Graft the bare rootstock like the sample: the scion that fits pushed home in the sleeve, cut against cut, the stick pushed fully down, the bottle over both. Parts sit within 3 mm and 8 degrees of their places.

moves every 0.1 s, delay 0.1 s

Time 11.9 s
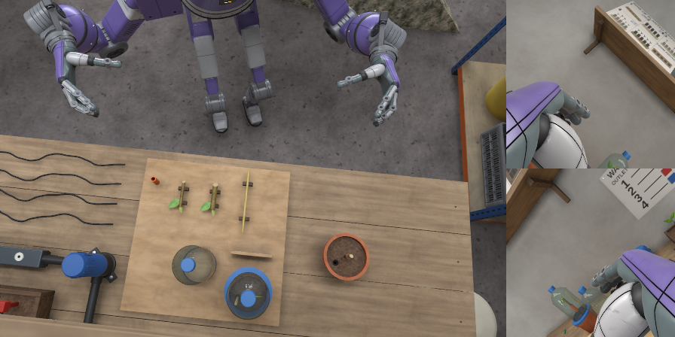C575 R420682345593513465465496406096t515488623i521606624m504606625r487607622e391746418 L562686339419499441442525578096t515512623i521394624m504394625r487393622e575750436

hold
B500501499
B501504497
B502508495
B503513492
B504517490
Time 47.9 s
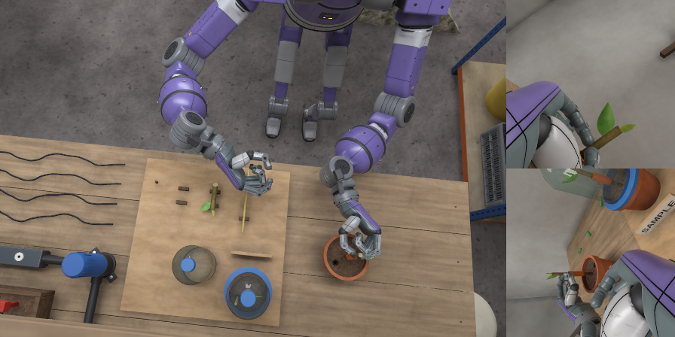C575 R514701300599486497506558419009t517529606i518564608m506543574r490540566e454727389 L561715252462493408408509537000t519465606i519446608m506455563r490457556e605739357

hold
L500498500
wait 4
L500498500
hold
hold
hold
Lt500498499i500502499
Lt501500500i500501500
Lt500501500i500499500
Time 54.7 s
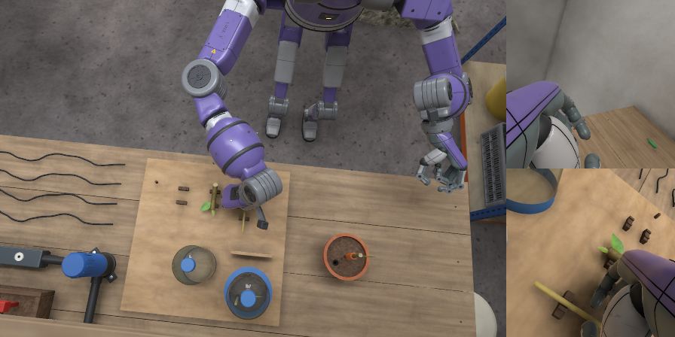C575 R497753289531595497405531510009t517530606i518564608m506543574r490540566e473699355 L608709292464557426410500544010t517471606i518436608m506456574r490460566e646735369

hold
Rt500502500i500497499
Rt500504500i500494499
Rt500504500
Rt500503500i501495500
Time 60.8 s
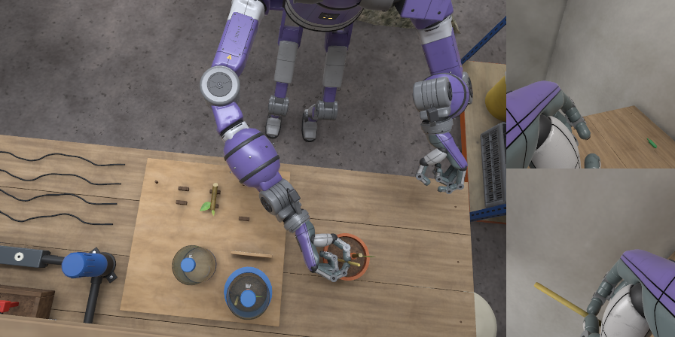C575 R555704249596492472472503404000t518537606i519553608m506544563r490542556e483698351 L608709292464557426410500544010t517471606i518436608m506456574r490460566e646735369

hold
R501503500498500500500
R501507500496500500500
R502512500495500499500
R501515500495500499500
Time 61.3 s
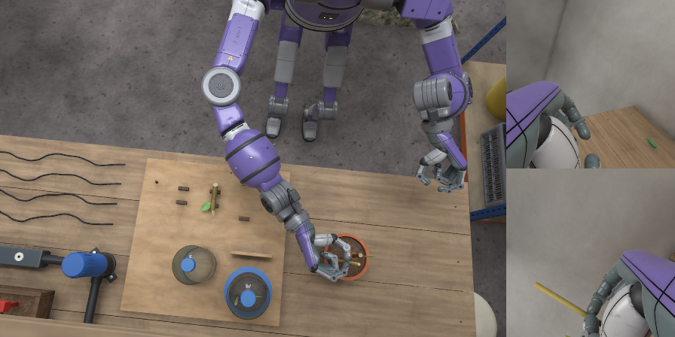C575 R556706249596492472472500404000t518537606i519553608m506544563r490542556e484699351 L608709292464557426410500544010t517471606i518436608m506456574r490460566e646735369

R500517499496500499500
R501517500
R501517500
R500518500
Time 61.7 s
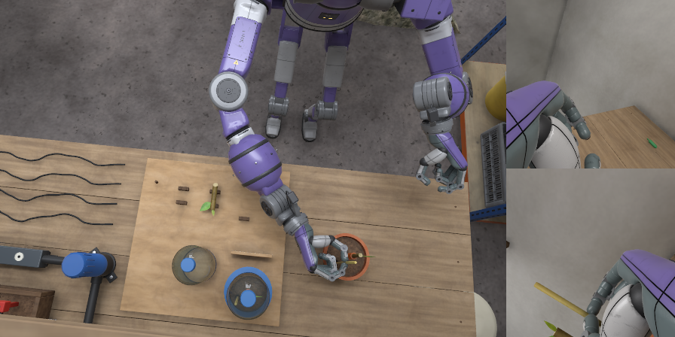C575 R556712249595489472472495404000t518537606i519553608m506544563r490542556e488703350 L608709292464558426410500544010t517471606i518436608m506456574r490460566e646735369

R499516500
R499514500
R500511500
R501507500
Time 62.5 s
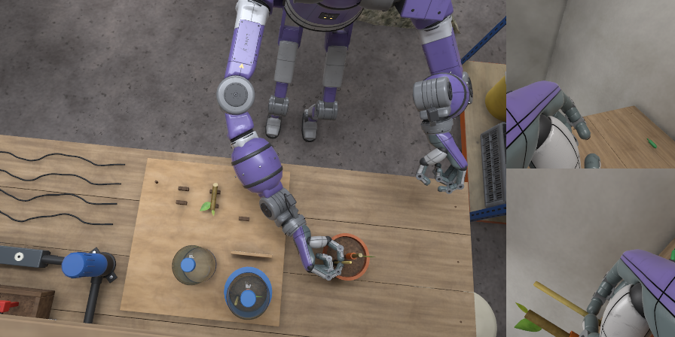C575 R556720249595489472472495404000t518537606i519553608m506545563r490543556e491707351 L608709292464557426410500544010t517471606i518436608m506456574r490460566e646735369

R500498500
hold
hold
Rt500503499i501496497
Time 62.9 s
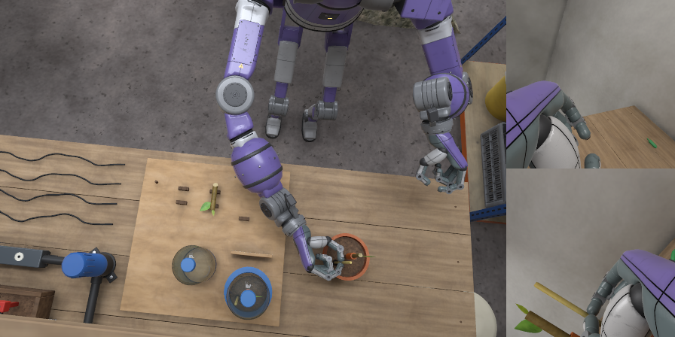C575 R556720249595489472472495404000t517537606i519553608m506545563r490543556e491707351 L608709292464557426410500544010t517471606i518436608m506456574r490460566e646735369

Rt500501500i500498499
Rt500499500i500501500
Rt500498500
Rt500498500i499502500
Rt500497500i499503500
Rt500494501i499508500m500499502r500499501
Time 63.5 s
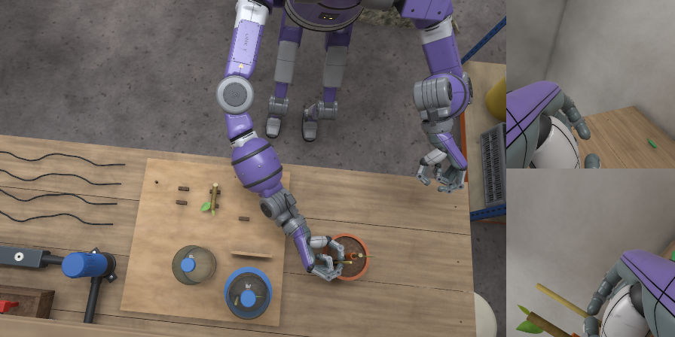C575 R556719249595489472472495404000t517535606i519554608m506545563r490543556e491707351 L608709292464557426410500544010t517471606i518436608m506456574r490460566e646735369

Rt500496501i499508500m500501504r500499505
Rt500498500m500500505r500497507
Rm500500506r500497507
Rt500498500i500502500r500499505
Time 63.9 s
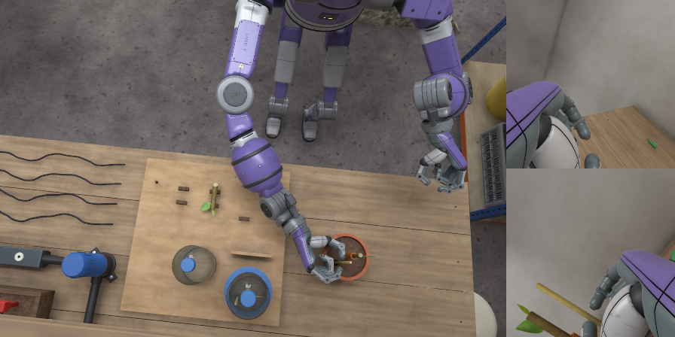C575 R556719249595489472472495404008t517531607i518563608m506545567r490541561e491707351 L608709292464557426410500544010t517471606i518436608m506456574r490460566e646735369

R496500501t500498500r500500503
R491501503m500500502
R482501507m500500502r500500501
R473500512m500500502
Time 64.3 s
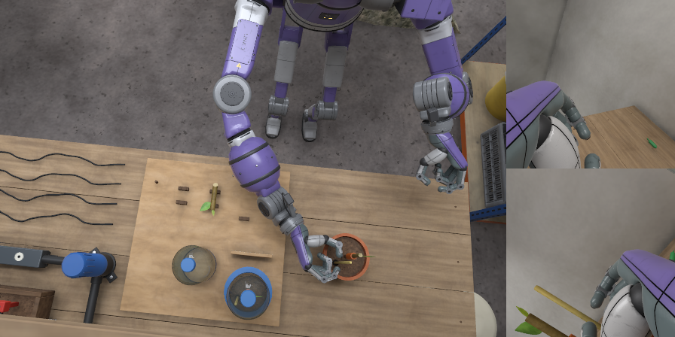C575 R554720250595489472472495404010t517529606i518564608m506545571r490540565e489707351 L608709292464557426410500544010t517471606i518436608m506456574r490460566e646735369

R464497518m500500502
R459495523e455493518
R459494525m500499501
R462494524m500499501
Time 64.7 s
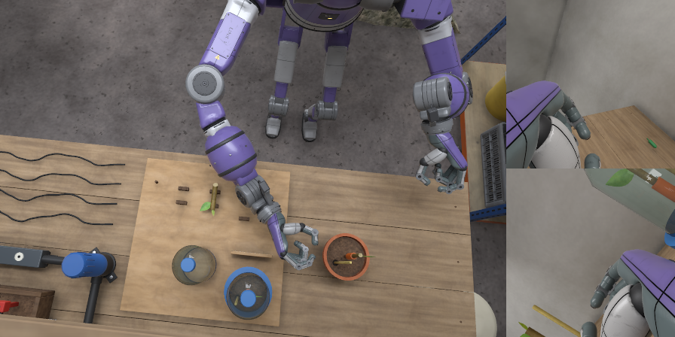C575 R538718258595489472471495404010t517529606i518564608m506544573r490540566e473706358 L608709292464557426410500544010t517471606i518436608m506456574r490460566e646735369

R470495518
R481497512
R491499506
hold
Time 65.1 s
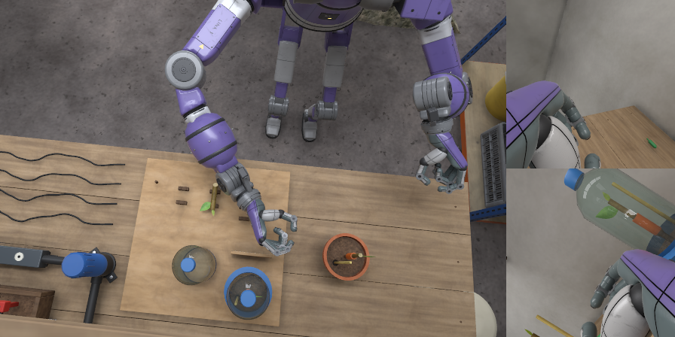C575 R527717265595489472471495404009t517529606i518564608m506543574r490540566e461703365 L608709292464557426410500544010t517471606i518436608m506456574r490460566e646735369

hold
hold
Rt500499501i499502502m500500501
Rt501493509i499510511m499501512r500499505
Rt501480517i499524517m498510532r499500525
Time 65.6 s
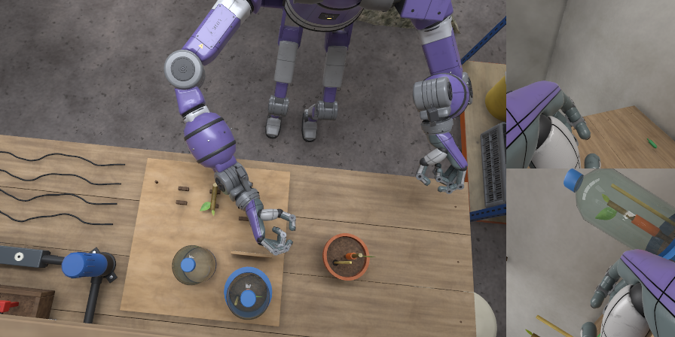C575 R527717265595489472472495404010t517529607i517565609m506543575r490540566e460703366 L608709292464557426410500544010t517471606i518436608m506456574r490460566e646735369

Rt500467516i502534513m498539547r498526550
Rt499469509i502530505m498559539r497554551
Rt498477500i504517499m500545520r498565530
Rt498489498i503507499m501527502r500539508
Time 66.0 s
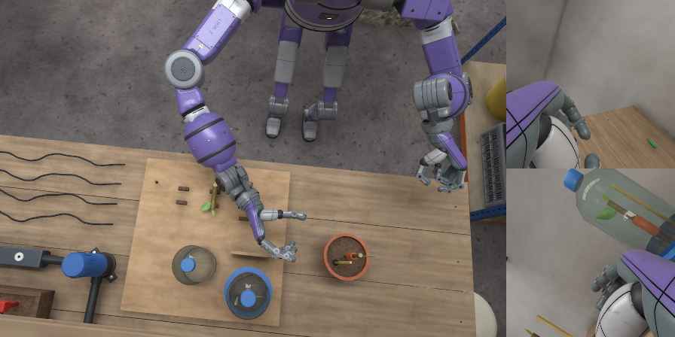C575 R527717265595489472472495404085t517495625i518602625m503587626r488574621e460703366 L608709292464557426410500544010t517471606i518436608m506456574r490460566e646735369

Rm500512499r500518498
Rr500508499
hold
Rm500501500e500506502
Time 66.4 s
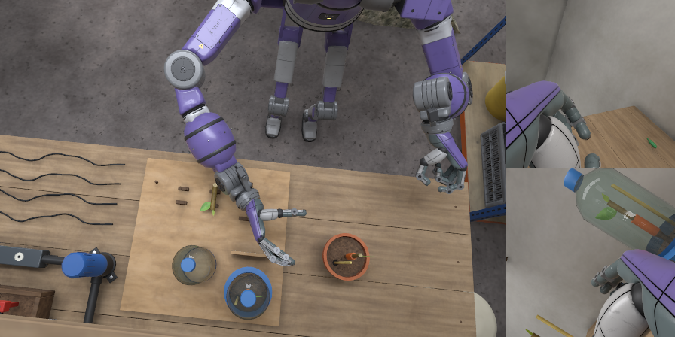C575 R527717265595489472472495404096t515488623i521606624m504606625r488605622e460703366 L608709292464557426410500544010t517471606i518436608m506456574r490460566e646735369

Re500512504
R500500500e500515505
Re501514505
Re502514505
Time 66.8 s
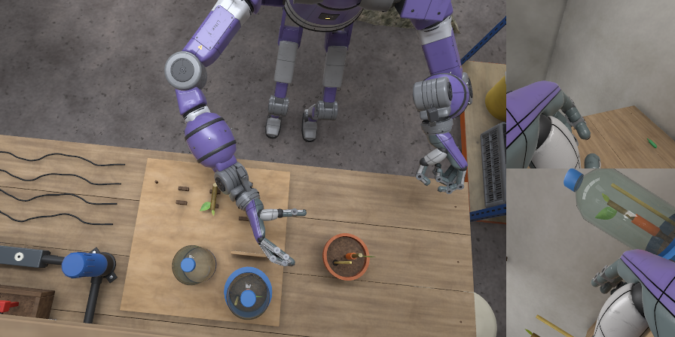C575 R527717265595489472472495404096t515488623i521606624m504606625r487607622e460707367 L608709292464558426410500544010t517471606i518436608m506456574r490460566e646735369

R498499501501502500500
R494500502502504501500
R489499503503507501500
R485498505504511502500
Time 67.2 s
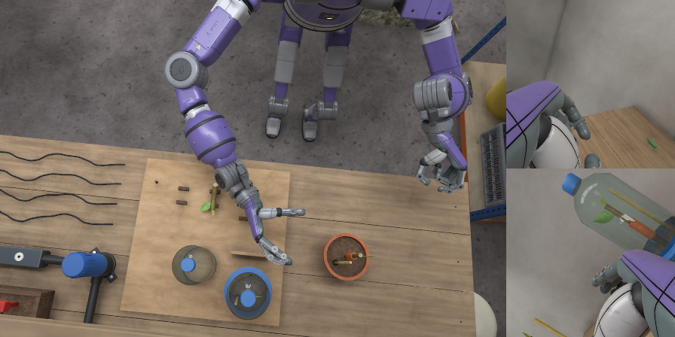C575 R526717266594490468468497405096t515488623i521606624m504606625r487607622e460712370 L608709292464557426410500544010t517471606i518436608m506456574r490460566e646735369

R484497507505512503500
R482497508505513504500e517553528
R478497507504514503500e523547523
R474498506505516503500e526539519
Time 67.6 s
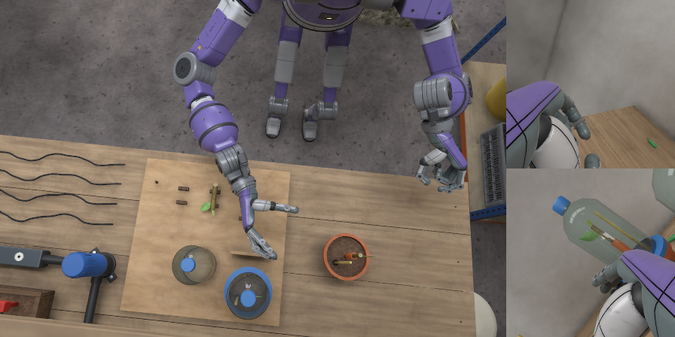C575 R518716268587498451451501413096t515488623i521606624m504606625r487607622e462729380 L608709292464558426410500544010t517471606i518436608m506456574r490460566e646735369

R475497506506516503500e525530514
R475496507506517503500
R476496507506517503500
R476495507506517504500
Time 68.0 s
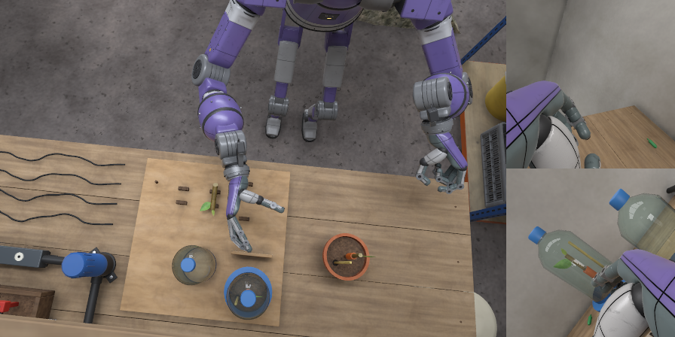C575 R507716271574507433432506427096t515488623i521606624m504606625r487607622e472742387 L608709292464557426410500544010t517471606i518436608m506456574r490460566e646735369

R476495506506517504500
R477495506506517504500
R478495506506517504500
R478495506506517503500
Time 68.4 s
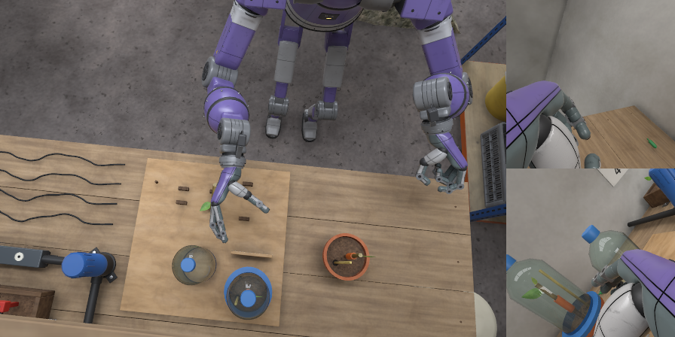C575 R495715273554519418416507446096t515488623i521606624m504606625r487607622e478746388 L608709292464557426410500544010t517471606i518436608m506456574r490460566e646735369

R478495505506517503500e507498491
R479495505506517504500
R478495505507517504500
R478496505507517504500
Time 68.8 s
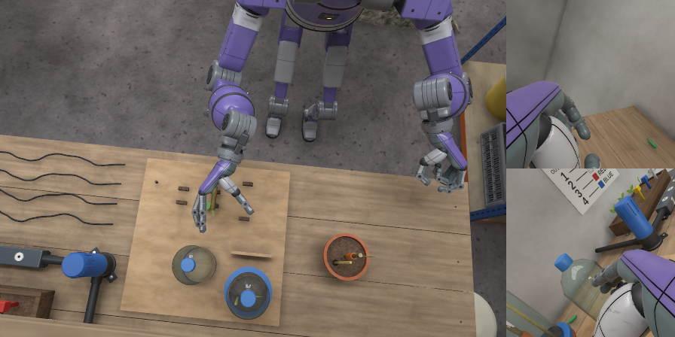C575 R484714276531529410405507470096t515488623i521606624m504606625r487607622e481747385 L608709292464557426410500544010t517471606i518436608m506456574r490460566e646735369

R478495504506517504500
R478496504506516504500
R479497503506516504500e501491487
R482503497505514504500
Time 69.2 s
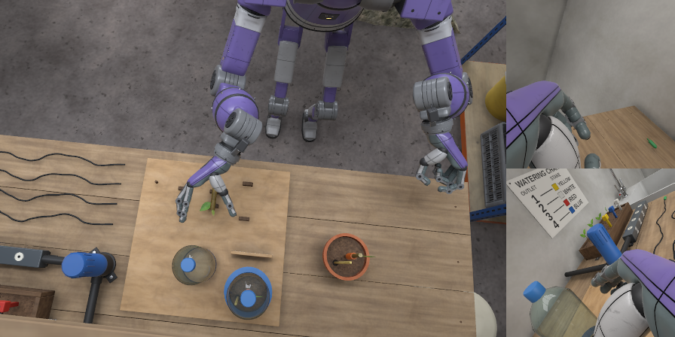C575 R474713278507539408400503494096t515488623i521606624m504606625r487607622e484744380 L608709292464557426410500544010t517471606i518436608m506456574r490460566e646735369

R486509489504510503500
R491516479502505501500
R496520474501502500500
R499517478
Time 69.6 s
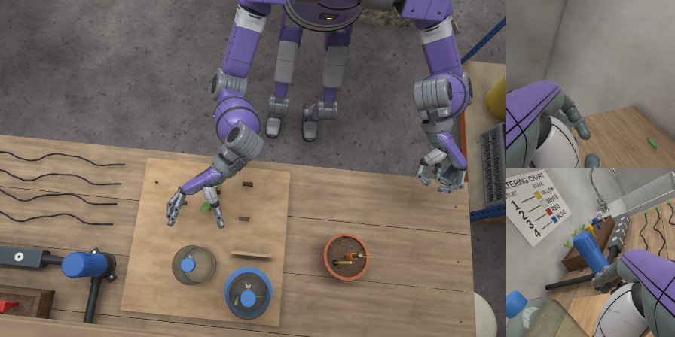C575 R468718272494544410400500507096t515488623i521606624m504606625r487607622e485741375 L608709292464557426410500544010t517471606i518436608m506456574r490460566e646735369

R500511486
R500505494
hold
hold
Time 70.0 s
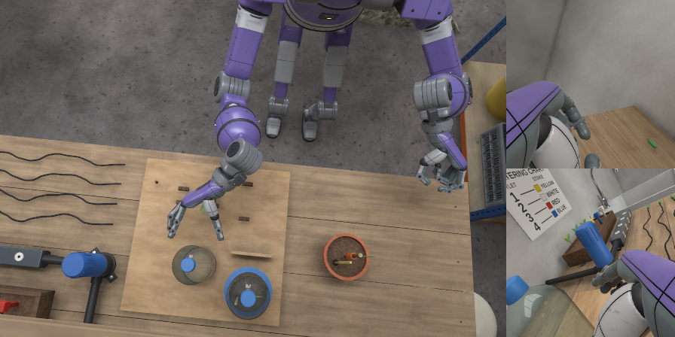C575 R467723267494544410400500507096t515488623i521606624m504606625r487607622e487740373 L608709292464557426410500544010t517471606i518436608m506456574r490460566e646735369

R500502496
R499504490
R499507483500500501500
R499510478
R499512476e503488487
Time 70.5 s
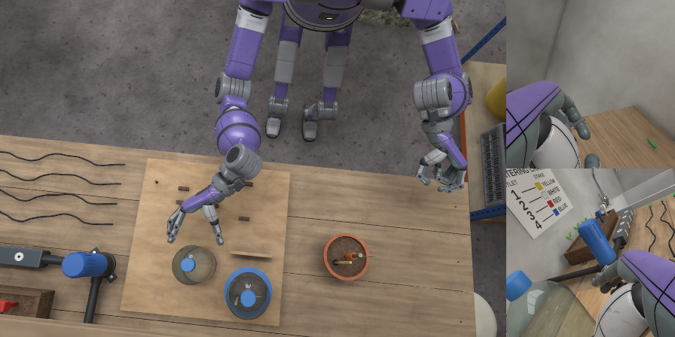C575 R467724263494544410400500507096t515488623i521606624m504606625r487607622e489739371 L608709292464557426410500544010t517471606i518436608m506456574r490460566e646735369

R499512476
R498510479
R500508484e500489490
R500505490e495491494
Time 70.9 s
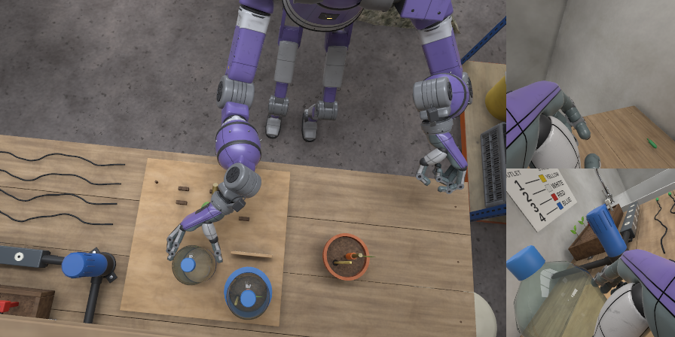C575 R466729253494544410400500507096t515488623i521606624m504606625r487607622e490734365 L608709292464557426410500544010t517471606i518436608m506456574r490460566e646735369

R499503494e495494497
Re497497499
hold
hold
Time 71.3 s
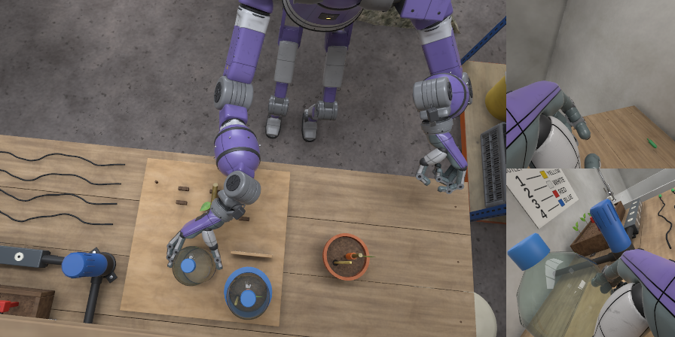C575 R466731250494544410400500507096t515488623i521606624m504606625r487607622e489731364 L608709292464557426410500544010t517471606i518436608m506456574r490460566e646735369

Rt500508502i500497501m500497500r500497500
R499500500t500510501i500495501m500495500r500495500
Rm500495500
Rt499506500i500494500m500495500r500496499
